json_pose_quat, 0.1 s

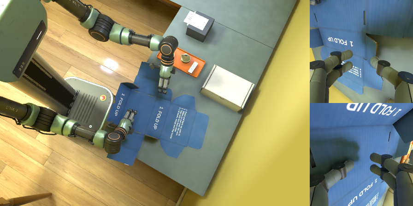R 513 -49 30, 3 68 -73, -8 73 68, 28, tips 0 -22 144, 12 23 147, -12 23 147. L 621 132 78, 13 -51 -85, 5 86 -51, 31, tips 0 25 146, 12 -23 147, -12 -23 146. Base. Camera 713 -256 1198, -10 26 -96, 94 34 -1
{"right": {"position": [0.513, -0.049, 0.030], "rotation": [0.030, -0.029, 0.929, 0.367], "gripper": 0.028, "thumb": [0.000, -0.022, 0.144], "index": [0.012, 0.023, 0.147], "middle": [-0.012, 0.023, 0.147]}, "left": {"position": [0.621, 0.132, 0.078], "rotation": [0.071, 0.006, 0.961, -0.267], "gripper": 0.031, "thumb": [0.000, 0.025, 0.146], "index": [0.012, -0.023, 0.147], "middle": [-0.012, -0.023, 0.146]}, "base": [0.000, 0.000, 0.000]}

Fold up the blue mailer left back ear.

{"right": {"position": [0.512, -0.050, 0.018], "rotation": [0.025, -0.027, 0.929, 0.367], "gripper": 0.056, "thumb": [0.000, -0.050, 0.148]}, "left": {"position": [0.622, 0.144, 0.078], "rotation": [0.069, 0.005, 0.960, -0.273], "gripper": 0.026, "thumb": [0.000, 0.020, 0.144], "index": [0.012, -0.023, 0.146]}}
